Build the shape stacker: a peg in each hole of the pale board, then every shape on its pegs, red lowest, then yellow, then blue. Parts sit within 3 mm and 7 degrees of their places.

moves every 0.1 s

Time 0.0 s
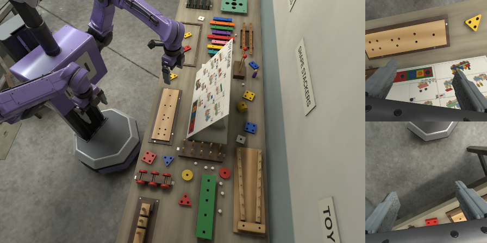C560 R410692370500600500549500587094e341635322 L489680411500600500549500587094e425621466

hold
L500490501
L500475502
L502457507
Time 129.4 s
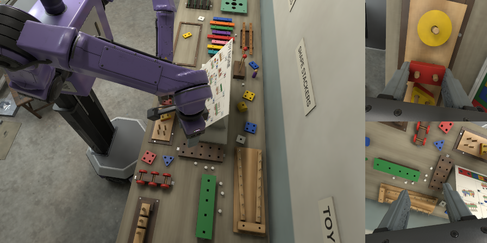C560 R503643320500600500465500594056e423566330 L481723404500600500599500486053e476605458

L500506500
L500506500
L499507500
L499507500
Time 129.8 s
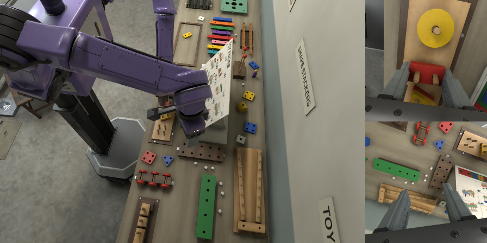C560 R503643320500600500465500594056e423566330 L481726403499600500599501486053e477607457

L500507500
L500506500
L500506500
L500506500
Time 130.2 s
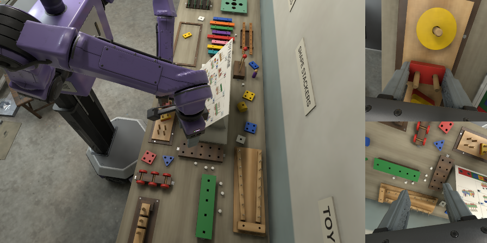C560 R503643320500600500465500594056e423566330 L481729404500600500599500486053e477608456

L500506500
hold
hold
L500500500
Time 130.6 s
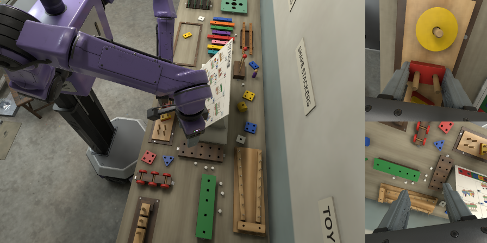C560 R503643320500600500465500594056e423566330 L481730404500600500599500486053e477609456

hold
hold
hold
hold
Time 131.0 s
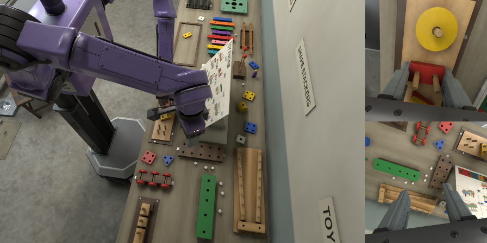C560 R503643320500600500465500594056e423566330 L481730404500600500599500486053e477609456

hold
L500500500500500500510
L500500500500500500509
hold
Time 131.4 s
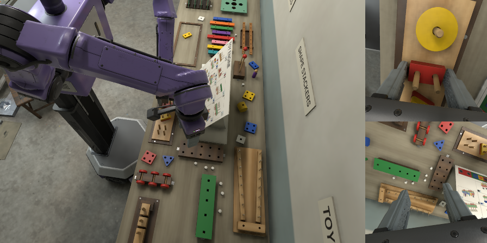C560 R503643320500600500465500594056e423566330 L481730404500600500599500486062e477609456

hold
hold
hold
R494507503500493500510 L500482504
R486515506500486500500 L501465511500499500500
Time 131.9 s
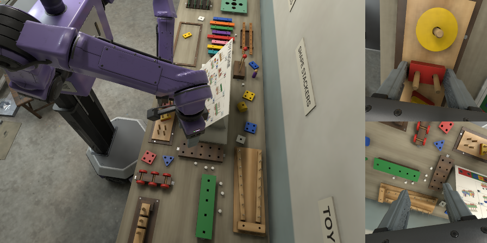C560 R503643320500600500463500593066e422566330 L481728404499600500599501486062e477608456

R472529512500482500500 L503455529
R462540516500481500500 L503458548500498500500e493462551
R456548519500480500500 L504465563e491467562
R456550520500480500500 L505472571500498500500e487473567
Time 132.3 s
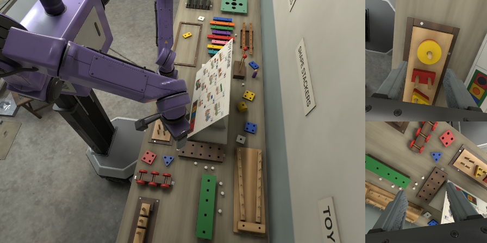C560 R493655324500600500444500583066e416565326 L482714415500600499599500487062e474594473

R456550519500479500500 L507477574500498501500e482478568
R456550517500478500500 L509477574501497501500e476483570
R457552515500480500500 L511478573e470489570
R459555514500483500500 L513480573501498500500e465495569
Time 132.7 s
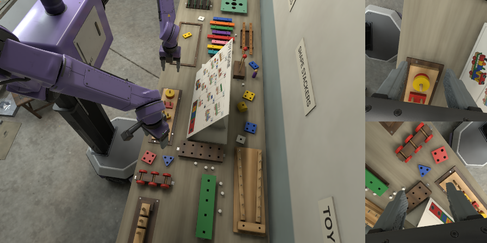C560 R474676331500600500422500562066e412565322 L485704445500600499600500490062e465587499

R467560512500487500500 L515485574501498500500e462502565
R475564509500490501500 L517492574e463509558
R483567506500492500500 L516505568e471516546
R489567504500493500500 L514518558501499500500e482519533
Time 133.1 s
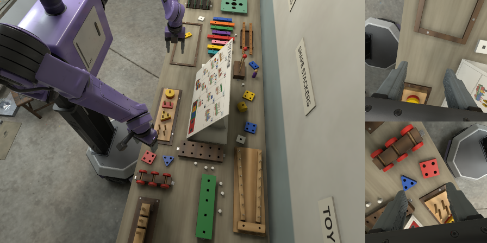C560 R464700335500600500413500550066e426571324 L491700472500600499600500492062e452590522

R493563502500495500500 L509528539e497519517
R497556501500496500500 L505530522e507516505
R498546500 L501521509
R499536500500498499500
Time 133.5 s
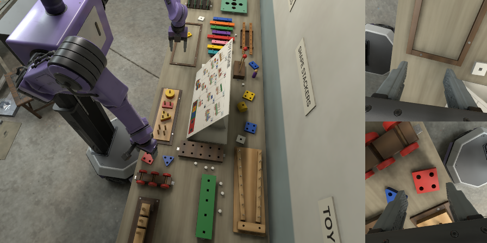C560 R462722336499600500411499545066e446584332 L493710482500600499600500493062e452596526

R499521500 L500501501
hold
L500500501
hold
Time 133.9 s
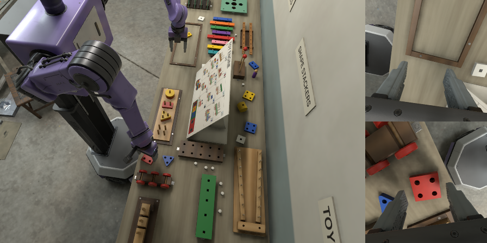C560 R462727336500600500410500544066e451589335 L493710483500600500600500493062e452596526

hold
hold
hold
R500505500
R500510500
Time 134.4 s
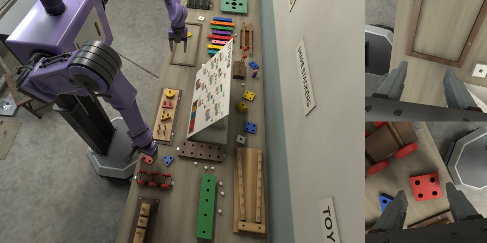C560 R462727336500600500410500544066e451589335 L493710483500600500600500493062e452596526

R500516500
R501517500
R500516500500501500500
R500512500
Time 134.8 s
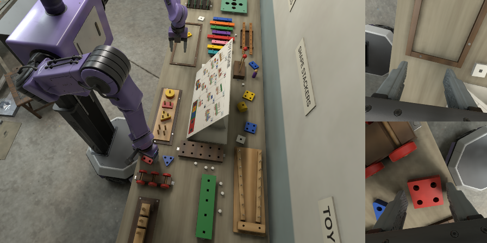C560 R462733336500600500410500544066e455595338 L494710483500600500600500493062e452596526

hold
R500502500
hold
hold
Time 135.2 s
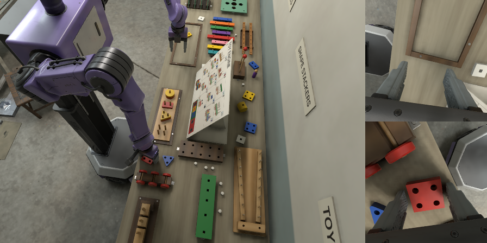C560 R462735336500600500411500545066e456596339 L493710483500600500600500493062e452596526

R500500500500500500475
hold
hold
hold
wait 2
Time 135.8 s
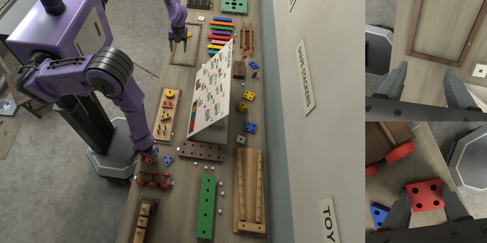C560 R462735336500600500411500545051e456596339 L493710483500600500600500493062e452596526

R500482501500499500500
R501464502
R504446507500498500500
R506441513500497500500
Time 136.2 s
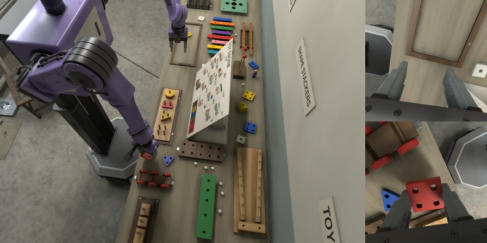C560 R463721337500600500410500543051e449586335 L494711483500600500600500493062e452596526

R512445524500497500500
R518457535500496501500
R524477548500494501500
R527494555500490501500
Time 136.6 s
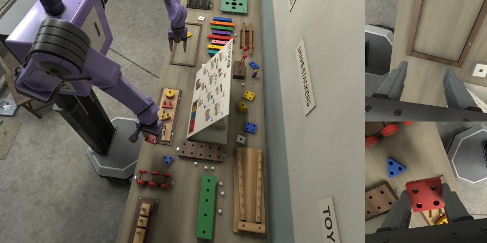C560 R470707351500600499407500538051e439575334 L493710483500600500600500493062e452596526

R522511553501485500500
R516519545501481500500
R508523531501483499500
R503521518501489499500
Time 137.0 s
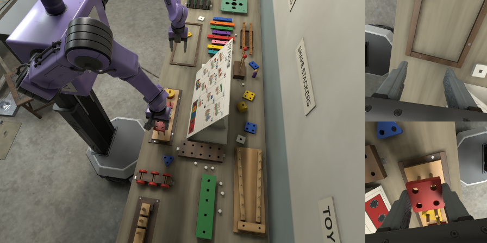C560 R475714366500600500402500517051e448582344 L494711483500600500600500493062e452596526

R500514507
R500506502
hold
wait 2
R500501500
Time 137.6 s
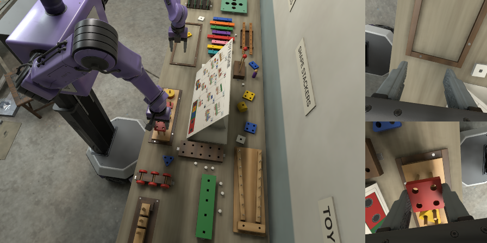C560 R475716367500600500401500515051e450584346 L493710483500600500600500493062e452596526

R501503499
R501505499
R501506499
R501506500
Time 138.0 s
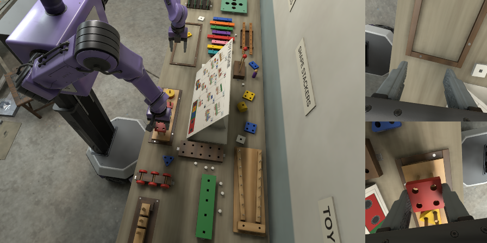C560 R475718367500600500401500515051e451585347 L493710483500600500600500493062e452596526

R500506500
R500506500
R499507500
R500507500
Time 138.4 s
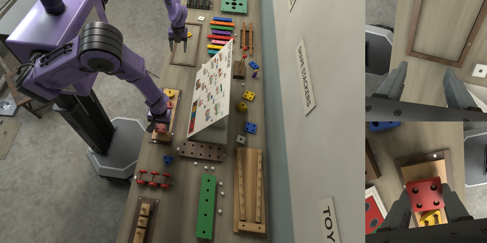C560 R476720367500600500401500515051e452587348 L493710483500600500600500493062e452596526

R500506500
R500506500
R500506500
R500507500
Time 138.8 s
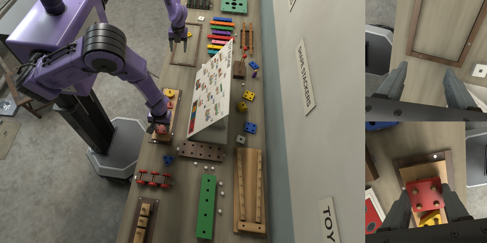C560 R475723367500600500401500515051e454589349 L493710483500600500600500493062e452596526

R500506500
R500506500
R500506500
R499507500
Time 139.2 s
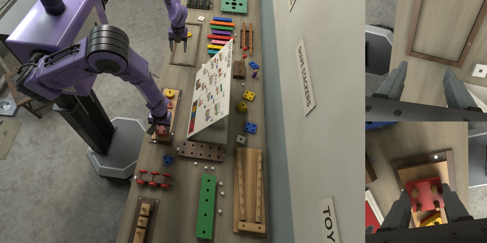C560 R476725367500600500401500515051e455591350 L493710483500600500600500493062e452596526

R499507500
R500506500
R500506500
R500506500
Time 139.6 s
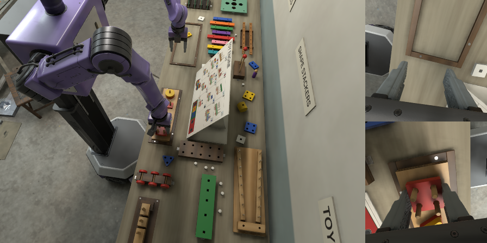C560 R476728367500600500401500515051e456593352 L493710483500600500600500493062e452596526

R500507500
R500505500
hold
R500500500
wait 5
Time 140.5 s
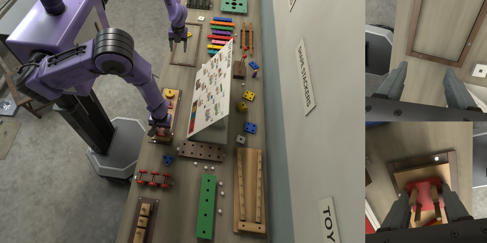C560 R475730367500600500401500515051e457594353 L493710483500600500600500493062e452596526

R500500499500500500510
hold
hold
hold
R499484498499501501500
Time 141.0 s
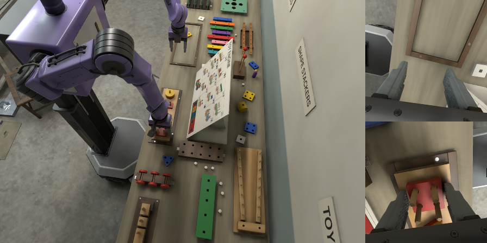C560 R476730367500600500401500515061e457594352 L493710483500600500600500493062e452596526

R498468495497503501500
R496456485496506501500
R494457474495509501500
R496468461496511501500
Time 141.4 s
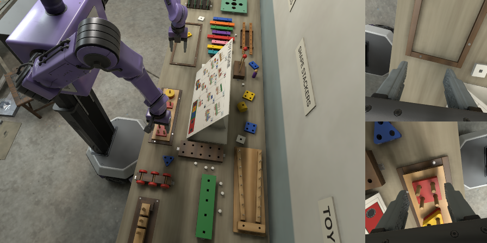C560 R474716362499600496402500522061e449583347 L493711483500600500600500493062e452596526

R501483452496514502500
R510501446495518502500
R517515447493522503500
R518525454493522504500
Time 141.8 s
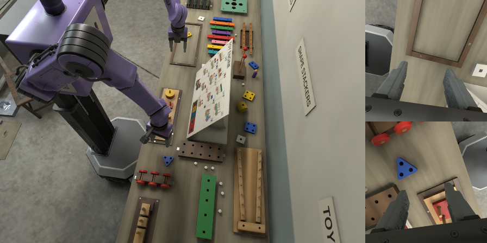C560 R476713346496600491408500539061e447583339 L493710483500600500600500493062e452596526

R516529464493520504500
R511529477495514503500
R506525488496508501500
R502515496
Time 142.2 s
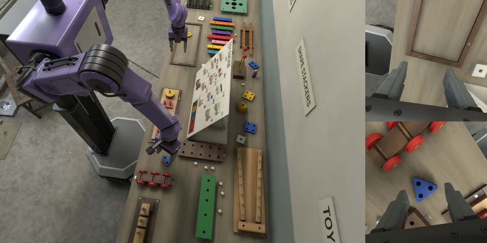C560 R482725333488598485420499560061e454594338 L494710483500600500600500493062e452596526

R500506499
R500501500500500500500
hold
hold
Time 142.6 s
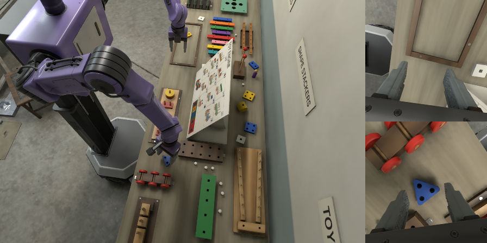C560 R482726333488598485420500560061e455595338 L493710483500600500600500493062e452596526

R499504501
R499509501500501500500
R499515501
R499518501
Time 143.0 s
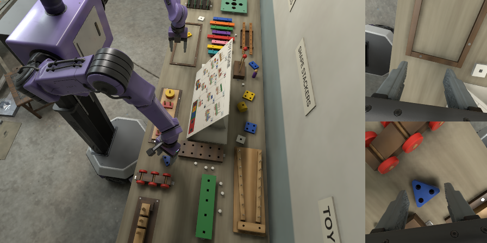C560 R482728333488598485421500561061e456597339 L493710483500600500600500493062e452596526

R500516500
R500512500
R500506500
hold
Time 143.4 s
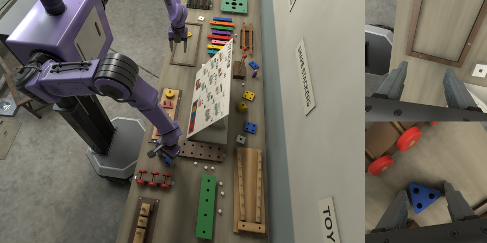C560 R481734333488598485421500561061e458602339 L494710483500600500600500493062e452596526

R500500500
hold
hold
R500500500500500500475
hold
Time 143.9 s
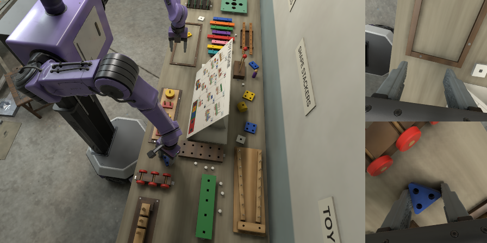C560 R481734333488598485421500561047e458602340 L493710483500600500600500493062e452596526

hold
hold
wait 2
R499481505500505500500
R496462513500509500500
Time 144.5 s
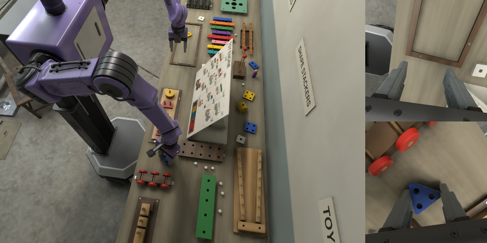C560 R481731334488598485423500564047e458600340 L494711483500600500600500493062e452596526

R493449530500513500500
R489450547500514500500
R488456560500515501500e482465529
R489465568500515501500e485474532
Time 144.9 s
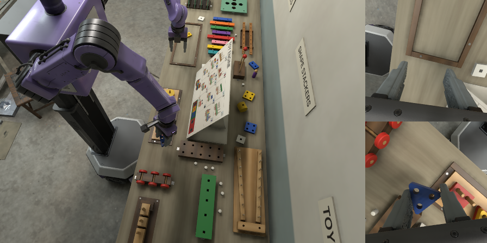C560 R478715349487598487434501575047e451585348 L493710483500600500600500493062e452596526

R493477573501516501500
R496487575501517501500
R499500572501518501500
R501510564501518501500e508516532
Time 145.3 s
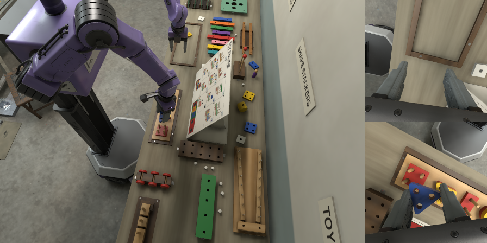C560 R477709378483598491454500589047e448582362 L493710483500600500600500493062e452596526

R502519546501514500500e512522518
R502521526501509500500e513521505
R501516510e510515499
hold
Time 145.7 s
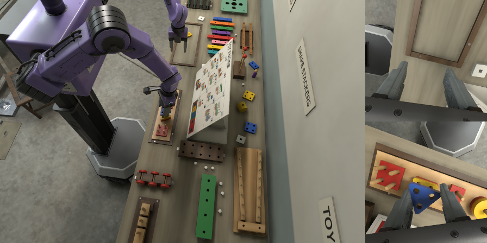C560 R477716388482598493463499593047e453589366 L494710483500600500600500493062e452596526

hold
hold
hold
R500501500
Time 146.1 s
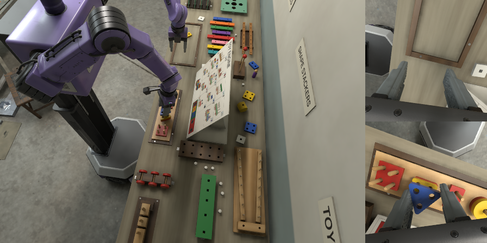C560 R477716388482598493463499593047e453589366 L493710483500600500600500493062e452596526

R500502499
R499504499e503504497
R499505500e503505497
R499506501e504506497
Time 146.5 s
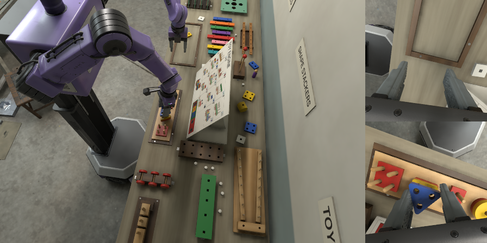C560 R477717388482598493463499593047e454590365 L493710483500600500600500493062e452596526

R500506500e503505499
R500507500e504506499
R500507500e503506500
R500507500e503505500
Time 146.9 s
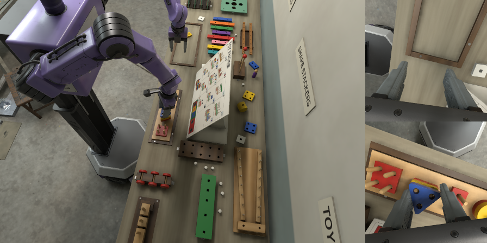C560 R477720388482598493463499593047e455593365 L494710483500600500600500493062e452596526

R500506500e502504501
R500506500e503505501
R499507500e502505502
R500506500e502505502
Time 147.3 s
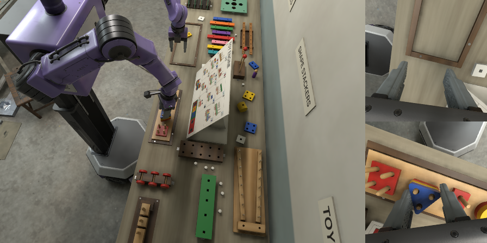C560 R477722388482598493463499593047e456594365 L493710483500600500600500493062e452596526

R500504500e501503501
Re501501500
hold
hold
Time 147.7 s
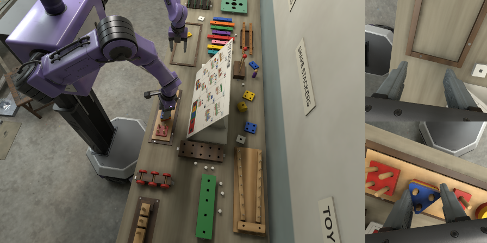C560 R477723388482598493463499593047e456595366 L493710483500600500600500493062e452596526

hold
R500500500500500500510
R500500500500500500509
hold
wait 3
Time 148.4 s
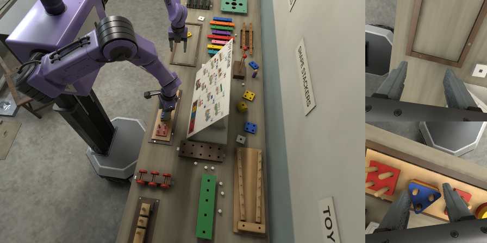C560 R477723388482598493463499593056e456595366 L493710483500600500600500493062e452596526

R500482498500500498500 L501503508500492500506
R500463493501500497500 L503506518500485500500
R499449480501501496500 L508513538500482500500e490510514
R496448465501501497500 L512518556500483500500e485518521
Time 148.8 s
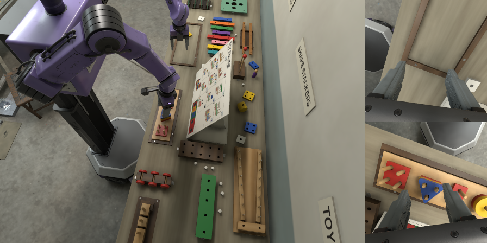C560 R477710384486599495464500593056e451586362 L496714492500600500599500510068e451597528

R495454450501501498500 L516519568500482500500e482522524
R496463440501500499500 L519516571500479500500e484521520
R501470434500500499500 L520511572501478500500e486520517
R507473432500500498500 L519507573501479500500e488519514
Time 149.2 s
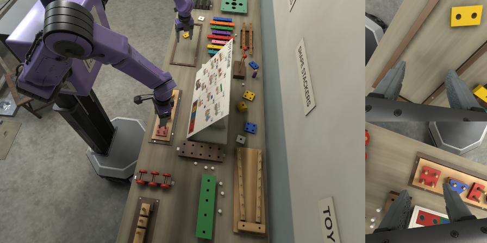C560 R476696362489599496464500593056e440574345 L502719518500600499593500536068e445606536

R512474432501500497500 L516508571501482500500e490521512
R513476432501501496500 L512513565500486500500
R515483432501501496500 L508518548501489500500
R516492434501501496500 L505520529501492499500
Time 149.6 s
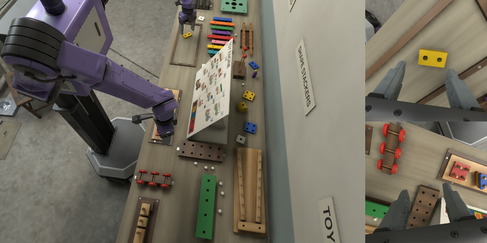C560 R482688338494600498465499594056e430571329 L506724540500600499585501552068e443614539

R515510443501500496500e496515466 L503515512501495499500
R512525455501500495500e505519473
R506534472500500496500e512520483
R503532486500500497500
